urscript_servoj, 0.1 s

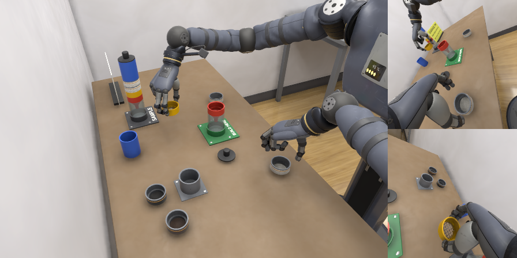R joints 44 54 -29 87 77 -73 -23, 589 -351 121, 0 0 -100, 79 61 0, 51, tips 15 13 124, 24 79 125, 6 79 125, -9 41 58, -21 41 53. L joints 76 25 -96 129 43 -65 54, 351 -52 75, 0 0 -100, -54 84 0, 71, tips 15 -3 124, 24 -89 125, 7 -90 125, -10 -40 66, -22 -39 59. Torso joints 681. Camera 781 387 630, -27 -73 -63, -92 38 -5
servoj([0.7753, 0.9475, -0.5131, 1.5245, 1.3421, -1.2788, -0.3967]) # right
rq_move(120) # right
set_thumb([0.015, 0.013, 0.124]) # right
set_index([0.024, 0.079, 0.125]) # right
set_middle([0.006, 0.079, 0.125]) # right
set_ring([-0.009, 0.041, 0.058]) # right
set_little([-0.021, 0.041, 0.053]) # right
servoj([1.3225, 0.4448, -1.6811, 2.2515, 0.7511, -1.1272, 0.9446]) # left
rq_move(66) # left
set_thumb([0.015, -0.003, 0.124]) # left
set_index([0.024, -0.089, 0.125]) # left
set_middle([0.007, -0.090, 0.125]) # left
set_ring([-0.010, -0.040, 0.066]) # left
set_little([-0.022, -0.039, 0.059]) # left
set_torso([0.681])

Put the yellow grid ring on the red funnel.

servoj([0.7062, 1.0520, -0.4681, 1.7591, 1.3280, -1.2899, -0.1585]) # right
rq_move(159) # right
set_thumb([0.016, 0.030, 0.122]) # right
set_index([0.023, 0.070, 0.124]) # right
set_middle([0.006, 0.071, 0.123]) # right
set_ring([-0.010, 0.042, 0.056]) # right
set_little([-0.021, 0.042, 0.051]) # right
servoj([1.3224, 0.4449, -1.6813, 2.2522, 0.7501, -1.1281, 0.9453]) # left
set_thumb([0.015, -0.004, 0.124]) # left
set_middle([0.006, -0.090, 0.125]) # left
set_little([-0.021, -0.039, 0.059]) # left
